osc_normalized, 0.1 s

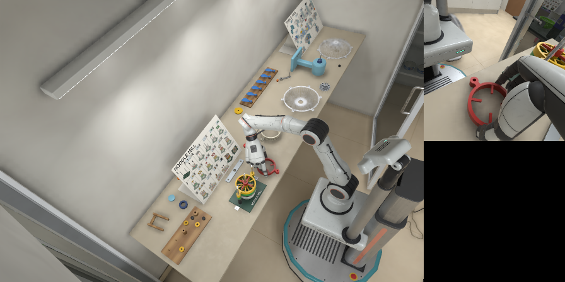R 478 -4 22, -25 -12 -96, -44 90 0, 69, tips 22 6 177, 22 130 178, 9 62 93, -14 58 83, -30 58 75. Base. Camera 88 814 1527, 41 -44 -80, -85 -50 -16

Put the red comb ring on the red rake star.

[-0.001, 0.001, 0.052, 0.000, 0.001, -0.007, 0.20, 0.000, 0.000, 0.000, 0.000, 0.000, 0.000, 0.000, 0.000, 0.000, -0.002, 0.006, -0.005, 0.000, 0.000, 0.000, 0.000, 0.000, 0.000]
